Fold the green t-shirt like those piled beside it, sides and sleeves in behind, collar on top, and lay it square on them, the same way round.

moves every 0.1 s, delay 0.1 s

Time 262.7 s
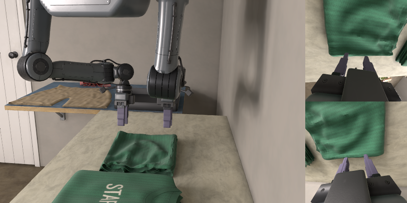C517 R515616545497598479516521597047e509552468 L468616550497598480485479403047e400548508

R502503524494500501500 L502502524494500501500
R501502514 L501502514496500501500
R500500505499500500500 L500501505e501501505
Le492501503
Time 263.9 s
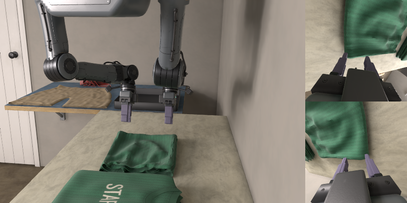C517 R517620564495593463514538592053e513550497 L470620569495593463486463408053e419550519

R501509505497500501500 L500510506497500500500e503501511
R501507502 L500508502498500500500
R500504500
hold
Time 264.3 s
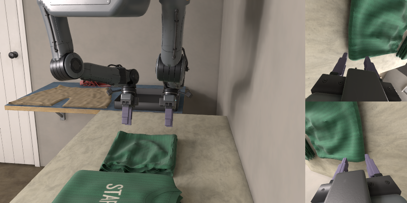C517 R518624567494591458514542590053e515548504 L470624573495591458486458410053e422551525

hold
R500502500 L499503500
R500505500 L500505499
R501508500499500500500 L500508499
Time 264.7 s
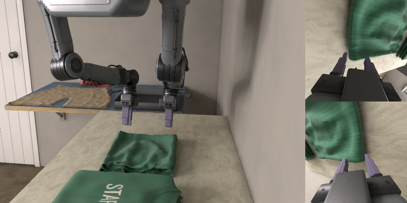C517 R517625567494591459514542590053e515547505 L470625572495591458486458410053e422551525

R501510499 L500510499
R501511499 L500511499
R500511499 L500511498
R500511500 L500511499
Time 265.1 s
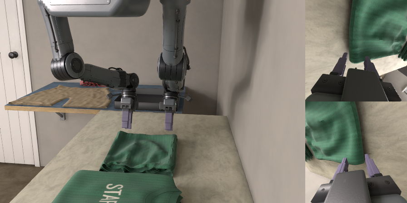C517 R518630566494590458514543589053e517547507 L470630572495591458486458410053e422551526

R501511500 L500511499
R501511499 L500511499
R501510499500500499500 L500510498500500501500
R500508500 L500508499
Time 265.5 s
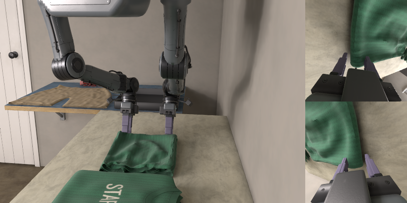C517 R518635566494590458514543589053e518546509 L470635571495591458486458410053e423551527

R500506500500500500496 L500506499500500500496
R499504499 L500503498
R499501497500500500489 L500501497500500500490
R499501496 L500501497
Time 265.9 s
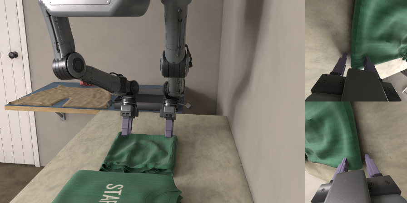C517 R518637566495590457514543589053e519545510 L470637570494590458486457411053e423551528

R500501496500500500483 L500502496500500500483
R500501497 L500502496
R499502496500500500494 L500501496500500500494
R499502496 L499501496
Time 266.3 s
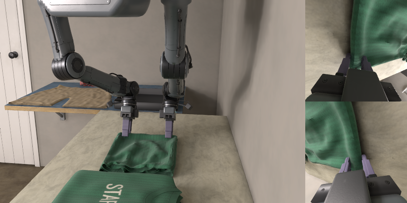C517 R518637564495590457514543589030e518546508 L470638569494591458486458411030e423551527

R500501496500500500494 L499501496500500500494
R500501497 L499501496
R500502496500500500494 L500502496500500500494
R499502496 L500502496
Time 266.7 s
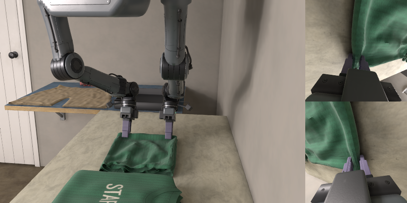C517 R518638563495590458514543589024e518547507 L470638568494591458486458410024e422551526

R499502495500500500493 L499502496500500500493
R500502495 L499502496
R500502495500500500495 L499502496500500500495
R500502496 L499502495
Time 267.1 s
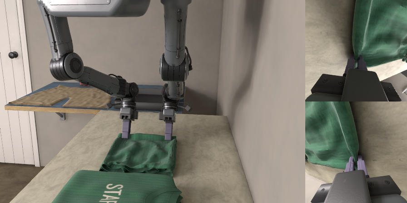C517 R517639561495590458514543589013e518547505 L470639566494591458486458410013e422551525

R500503494500501500495 L499503495500500500495
R500503493500500500495 L499504494500500500495
R500504491 L499504493
hold
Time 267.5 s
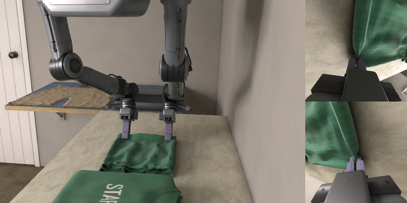C517 R517638560495591458514542590008e518548503 L470638565494590458486457411008e421551524

L499504495
R500503496
hold
hold
hold
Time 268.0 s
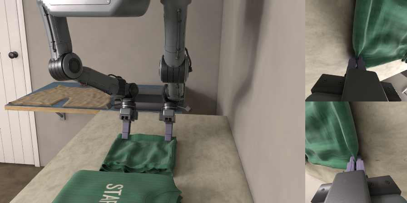C517 R517638560495591458514542590008e518548502 L470638564494591458486458410008e421551523

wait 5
Le497501505
hold
Le499501508
Le499501511
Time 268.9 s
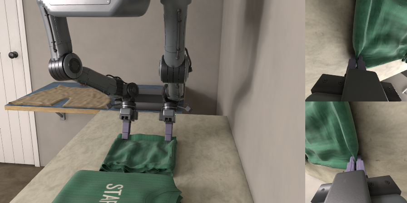C517 R517638559495591458514542590008e518548502 L470638564494591458486458410008e421551524

Le499501512
Le499501513
Le499501514
Le498501516
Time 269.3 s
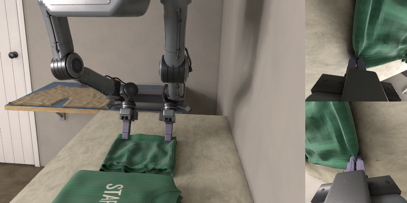C517 R517638559495591458514542590008e518548502 L470638564494591458486458410008e421551529

Le498501518
Le497501520
Le495500521
Le494500523
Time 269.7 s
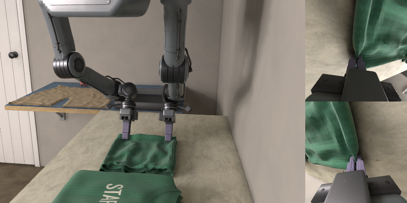C517 R517638559495591458514542590008e518548502 L470639564494591458486458410008e421552536

Le492499525
Le491498525
Le490497525
L499503497500500500500e489497525
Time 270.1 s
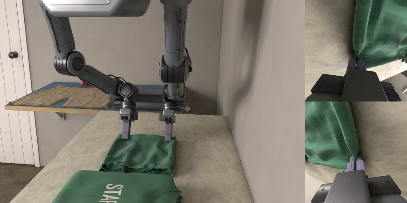C517 R517638559495591458514542590008e518548502 L470639564494591458486458410008e419551546

Le489496525
L498503497e490496523
R500501496 L498501497500500500500e492497514
R500498496501501500500 L498499496501500500500e492499505
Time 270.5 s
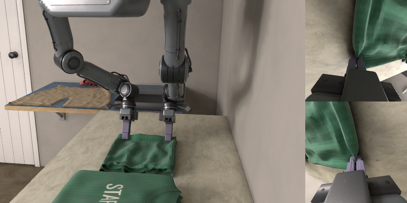C517 R517638559495591458514542590008e518548502 L470638564494591459486458410008e415549557

R499496495502501500500 L498496496502500500500e491499504
R499493496503500499500 L499492497503500500500e489498508
R500490497504500499500 L499489499504500499500e486494517
R500487497504500499500 L499487499504500499500e484492521
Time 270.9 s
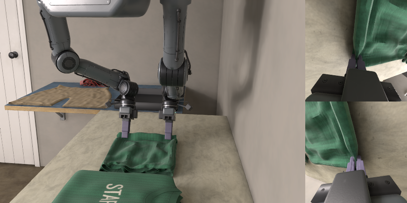C517 R517635558495592462515538591008e516550496 L470635563495593463486463408008e409548562

R500485498505500499500 L499485498504500499500e485492522
R500483498505500500500 L500482497504500499500e487491521
R500481498505500500500 L500481498505500499500e489490520
R500481500506500499500 L500481499506500500500e491489520
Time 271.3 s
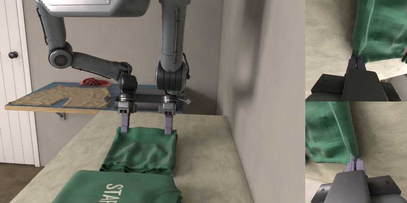C517 R517627557496595470515531594008e514552487 L470627562496595470485470406008e403544571

R500481499506500499500 L499481499506500500500e493489521
R500481499505500499500 L500480500505500499500e495488521
R500481500505500499500 L500480501505500499500e497487521
R500480502506500499500 L500481501506501499500e499485522
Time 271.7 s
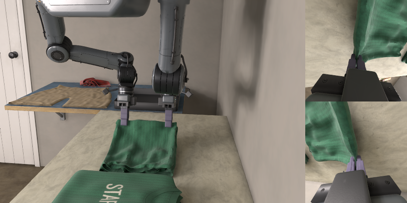C517 R517620556497597477515523596008e512552482 L469620562497597478485477404008e400540578

R501481501506500499500 L500481501506501499500e502484523
R500481501506500499500 L500480502506500499500e504483523
R500481502506500500500 L500480503506500500500e507482523
R500481503506500500500 L500481503506500500500e509480522
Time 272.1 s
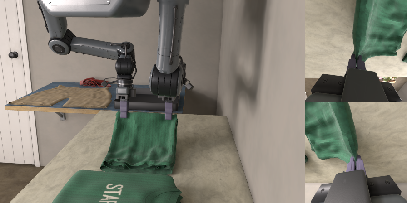C517 R517610557498599487515513598008e509552475 L469610562498599488485488402008e402531590

R501481503506500499500 L501481503506500499500e511479522
R501481504506500499500 L501481503506500499500e512478522
R501481504506500499500 L501481504506500499500e515477521
R501481505506500499500 L501481505506500499500e517475520
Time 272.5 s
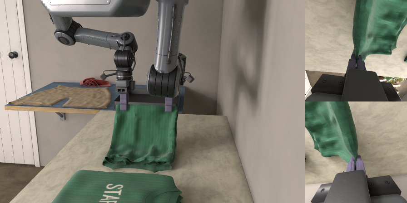C517 R517602558499600495515505599008e508552473 L470602563500600496485496401008e405524597

R501481505506500499500 L501481505506500500500e518474520
R501481506506500499500 L501481506506500500500e520473518
R501482506506500499500 L501481506506500499500e520472516
R501482506506500499500 L500481506506500499500e520472514
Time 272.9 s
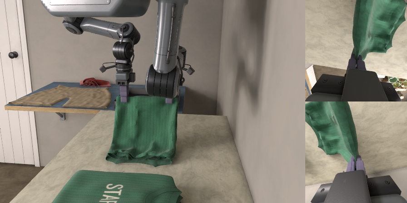C517 R518593561501600506515494599008e507552471 L470593566501600506485506401008e415509608

R501482506506500499500 L500482507506500500500e521472512
R501482507506500499500 L501482508506500500500e521471510
R501482508506500499500 L502482508506500500500e521471509
R501484508506500500500 L501484508506501500500e520474506
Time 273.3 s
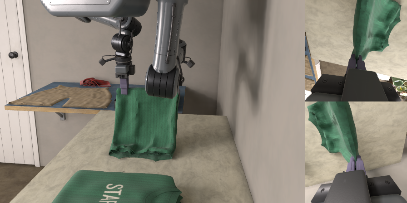C517 R518586564502599513515486598008e507552470 L470586569502599514485514402008e422500611

R501486507505500500500 L500486507505500500500e517477504
R501487507504500499500 L500487506504500499500e514477503
R501489506504500499500 L501489506504500499500e511482502
R501492505503500499500 L501492506504500500500e511486501
